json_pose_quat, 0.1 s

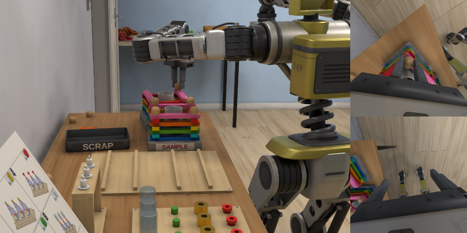R 402 -31 243, 0 0 -100, 0 -100 0, 110. L 476 281 126, 0 0 -100, -83 -56 0, 26. Base. Camera -1221 733 509, 93 -24 -28, -25 -97 1
{"right": {"position": [0.402, -0.031, 0.243], "rotation": [0.000, -1.000, 0.000, 0.000], "gripper": 0.110}, "left": {"position": [0.476, 0.281, 0.126], "rotation": [0.001, 0.882, -0.471, 0.000], "gripper": 0.026}, "base": [0.000, 0.000, 0.000]}

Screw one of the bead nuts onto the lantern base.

{"left": {"position": [0.475, 0.281, 0.125], "rotation": [0.001, 0.745, -0.667, 0.000], "gripper": 0.000}}
